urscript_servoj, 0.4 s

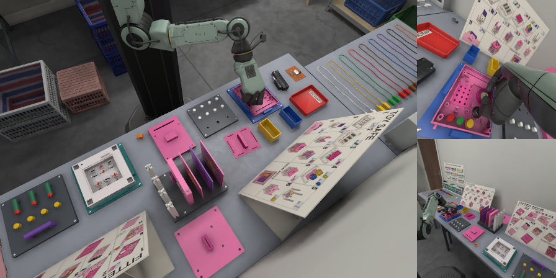R joints -73 -5 108 -33 -84 60, 298 372 30, 1 0 -100, 98 19 1, 5, tips 22 39 128, 24 72 131, 8 53 78, -14 51 69. Torso joints 713. Base. Camera 803 97 770, -44 10 -89, 19 98 1
servoj([-1.2767, -0.0874, 1.8839, -0.5690, -1.4678, 1.0461])
rq_move(244)
set_thumb([0.022, 0.039, 0.128])
set_index([0.024, 0.072, 0.131])
set_middle([0.008, 0.053, 0.078])
set_ring([-0.014, 0.051, 0.069])
set_torso([0.713])
set_base([0.000, 0.000, 0.0000])

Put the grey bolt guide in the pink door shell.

servoj([-1.2767, -0.0869, 1.8890, -0.5688, -1.4724, 1.0432])
rq_move(240)
set_thumb([0.022, 0.038, 0.129])
set_index([0.024, 0.075, 0.131])
set_middle([0.008, 0.052, 0.089])
set_ring([-0.014, 0.048, 0.078])
